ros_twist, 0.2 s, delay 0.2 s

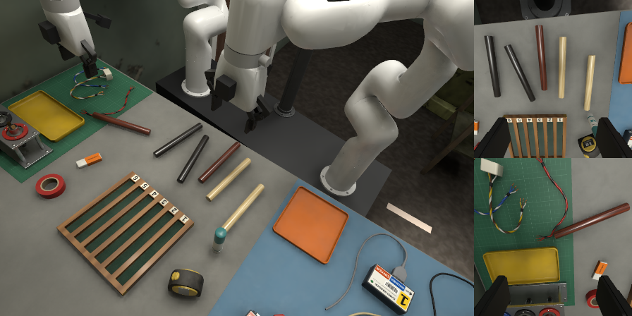R 490 -355 189, 0 0 -100, 0 100 0, 89. L 386 67 237, 0 0 -100, 0 100 0, 89. Camera 805 327 705, -55 -30 -78, -62 77 14

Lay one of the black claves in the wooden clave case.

right_twist: {linear: {x: 0.001, y: 0.001, z: 0.000}, angular: {x: 0.00, y: 0.00, z: 0.00}}
right_gripper: {position: 0.089}
left_twist: {linear: {x: -0.001, y: -0.110, z: -0.176}, angular: {x: 0.00, y: 0.00, z: 0.40}}
left_gripper: {position: 0.045}
